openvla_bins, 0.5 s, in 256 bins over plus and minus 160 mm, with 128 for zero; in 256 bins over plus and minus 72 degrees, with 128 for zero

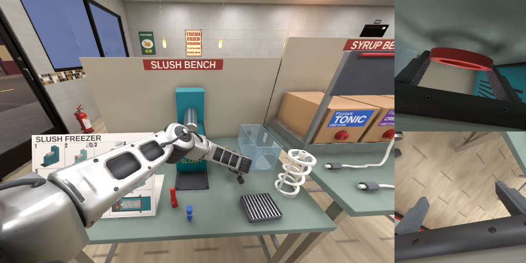R 469 208 72, 7 65 75, 47 -69 56, 110. L 155 143 702, -6 10 99, -100 4 -7, 92. Base. Head 27 30. Camera 503, 0 -87 -49

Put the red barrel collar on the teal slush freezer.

128 128 128 128 128 128 255 116 90 52 125 123 85 190 128 128 128 128 128
